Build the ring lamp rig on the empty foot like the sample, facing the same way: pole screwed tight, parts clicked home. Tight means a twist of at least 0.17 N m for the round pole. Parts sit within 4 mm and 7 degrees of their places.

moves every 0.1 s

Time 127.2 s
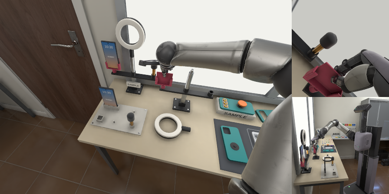C547 R522592371503600509527490596000t512533603i520541605m506542605r491537547e568532294 E490548

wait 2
R501518501
R501517501
R501512501
R501506501
R500502501
R500499500
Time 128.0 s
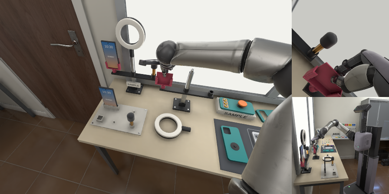C547 R522591371504600508527491596000t512533603i520541605m505542605r491537547e568532294 E490548

R500499500
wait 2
Rt505531482i495483491m498484489
Rt501512496i498494498m499494497
Rt500499500i500501500m500501500
Rt500498500i500502500m500502500
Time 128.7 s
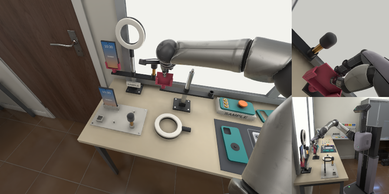C547 R522591371504600508527492596000t512530604i519542606m505543606r491537547e568532293 E490548

Rt500498500i500503500m500503500
Rt500497500i500504500m500504500
Rt500488500i500515500m500514500r500499504
Rt501484500i500516500m500515500r500497505
Rt501490501r500498505
